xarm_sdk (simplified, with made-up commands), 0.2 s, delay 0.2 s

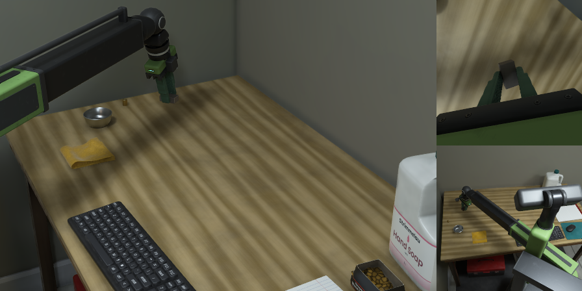R 276 936 77, 6 26 -96, 19 94 27, 30. Camera 886 -944 948, -21 86 -47, 97 23 -1
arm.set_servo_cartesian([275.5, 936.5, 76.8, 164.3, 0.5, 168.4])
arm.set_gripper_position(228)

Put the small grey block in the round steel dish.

arm.set_servo_cartesian([269.8, 934.1, 82.3, 164.9, 0.2, 167.1])
arm.set_gripper_position(167)
